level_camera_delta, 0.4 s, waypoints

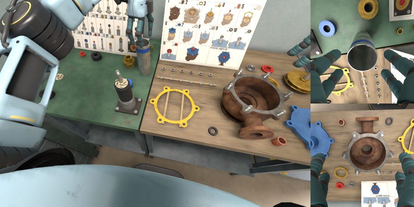R 365 170 210, 0 100 0, -98 0 21, 112, tips 19 -66 131, 19 66 131, -19 66 131, -19 -66 131. L -55 283 489, 0 100 -1, 37 1 93, 66, tips 19 41 131, 19 -41 131, -19 -41 131, -19 41 131. Base. Camera 1290, 0 85 53, 100 0 0

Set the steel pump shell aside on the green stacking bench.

R500500500i500500500 L500559501501500500501t500500501i500500500m500500500r500500500 B500500500
